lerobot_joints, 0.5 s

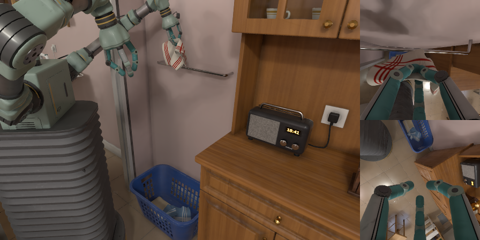R joints 138 41 -93 108 -92 108 -132, 409 -141 1224, 28 19 -94, 95 -22 23, 30, tips 0 -22 146, 20 11 146, -20 11 147. L joints 128 41 -96 52 -133 125 -45, 606 434 1249, 39 9 -92, 91 -19 37, 1, tips 0 2 147, 7 -5 148, -11 -10 148. Torso joints 313. Camera 531 -909 1400, 6 90 -43, 100 -7 0
{"right_j1.pos": 138.5, "right_j2.pos": 40.7, "right_j3.pos": -93.3, "right_j4.pos": 108.1, "right_j5.pos": -91.7, "right_j6.pos": 107.5, "right_j7.pos": -132.2, "right_grip.pos": 21, "right_thumb_x.pos": 0.0, "right_thumb_y.pos": -22.5, "right_thumb_z.pos": 146.3, "right_index_x.pos": 20.0, "right_index_y.pos": 11.4, "right_index_z.pos": 146.3, "right_middle_x.pos": -20.0, "right_middle_y.pos": 11.3, "right_middle_z.pos": 146.7, "left_j1.pos": 127.6, "left_j2.pos": 40.9, "left_j3.pos": -95.9, "left_j4.pos": 52.0, "left_j5.pos": -133.1, "left_j6.pos": 125.4, "left_j7.pos": -44.9, "left_grip.pos": 1, "left_thumb_x.pos": 0.0, "left_thumb_y.pos": 1.9, "left_thumb_z.pos": 147.2, "left_index_x.pos": 6.8, "left_index_y.pos": -4.7, "left_index_z.pos": 148.3, "left_middle_x.pos": -11.5, "left_middle_y.pos": -9.8, "left_middle_z.pos": 147.6, "t1.pos": 313.5}

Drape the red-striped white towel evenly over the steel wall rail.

{"right_j1.pos": 138.5, "right_j2.pos": 40.7, "right_j3.pos": -93.3, "right_j4.pos": 108.2, "right_j5.pos": -91.7, "right_j6.pos": 107.5, "right_j7.pos": -132.2, "right_grip.pos": 21, "right_thumb_x.pos": 0.0, "right_thumb_y.pos": -23.1, "right_thumb_z.pos": 146.4, "right_index_x.pos": 20.3, "right_index_y.pos": 11.4, "right_index_z.pos": 146.2, "right_middle_x.pos": -19.9, "right_middle_y.pos": 11.1, "right_middle_z.pos": 146.7, "left_j1.pos": 127.4, "left_j2.pos": 40.9, "left_j3.pos": -103.2, "left_j4.pos": 61.4, "left_j5.pos": -136.4, "left_j6.pos": 123.6, "left_j7.pos": -54.5, "left_grip.pos": 19, "left_thumb_x.pos": 0.0, "left_thumb_y.pos": -21.5, "left_thumb_z.pos": 131.7, "left_index_x.pos": -22.3, "left_index_y.pos": 13.2, "left_index_z.pos": 123.7, "left_middle_x.pos": 16.1, "left_middle_y.pos": 9.9, "left_middle_z.pos": 126.2, "t1.pos": 313.5}
